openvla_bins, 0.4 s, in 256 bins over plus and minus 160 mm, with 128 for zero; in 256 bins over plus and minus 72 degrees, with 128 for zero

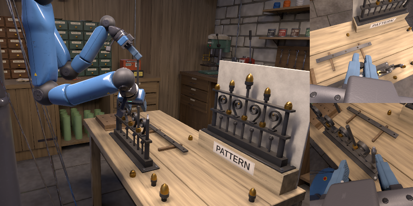R -74 17 1000, 13 43 89, 98 8 -19, 54. L -83 -239 1230, 68 71 16, -4 25 -97, 11. Base. Camera 573, 3 -97 -25

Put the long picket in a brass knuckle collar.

128 128 128 128 128 128 146 108 164 93 128 128 128 0 128 128 128
